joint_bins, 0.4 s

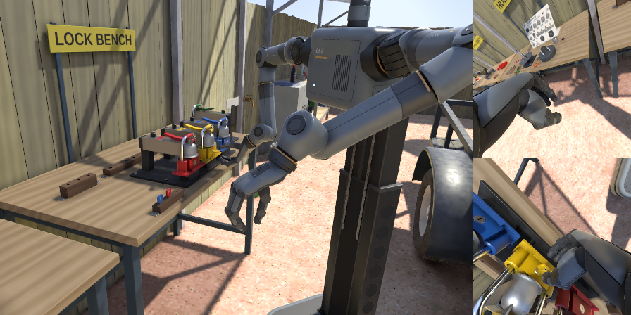R joints -2 87 -82 112 -32 -64 -30, 283 -504 942, 76 -64 -8, -11 0 -99, 34, tips 17 22 124, 26 72 125, 6 72 125, -15 72 121. L joints 64 88 -97 117 35 -29 70, 557 298 1071, 0 0 -100, -99 17 0, 24, tips 17 -27 124, 25 -67 125, 6 -67 125, -14 -67 121. Torso joints 862. Base. Camera 867 882 1437, -41 -85 -33, -91 42 3

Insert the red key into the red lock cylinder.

128 128 128 129 128 127 128 90 128 128 128 128 128 128 128 128 128 128 128 128 128 128 128 128 128 128 128 65 128 128 128 128 128 128 128 128 128 128 128 128 128 128 128 128
